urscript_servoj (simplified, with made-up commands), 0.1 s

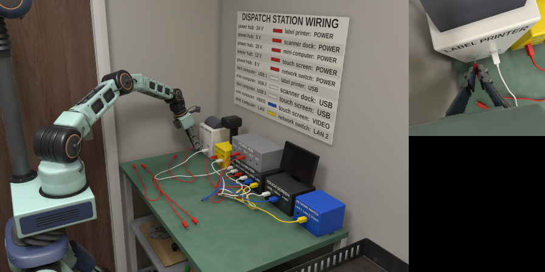R joints -44 67 -21 51 7 45 35, 691 386 58, 40 0 -91, 0 -100 0, 11. Torso joints 342. Base. Camera -78 -1112 730, 45 82 -35, 88 -48 1
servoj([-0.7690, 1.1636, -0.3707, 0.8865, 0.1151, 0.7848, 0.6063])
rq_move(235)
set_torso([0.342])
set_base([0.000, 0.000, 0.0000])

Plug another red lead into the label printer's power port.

servoj([-0.7531, 1.1865, -0.3670, 0.8369, 0.1165, 0.8067, 0.6021])
rq_move(255)
set_base([0.000, 0.000, 0.0001])
